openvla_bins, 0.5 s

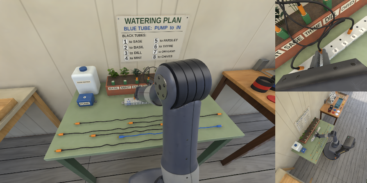R 66 29 791, 20 8 98, 96 19 -21, 11. Base. Head -6 41. Camera 609, 0 -75 -66

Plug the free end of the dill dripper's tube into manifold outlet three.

128 132 131 128 128 129 0 128 128 128 128 128
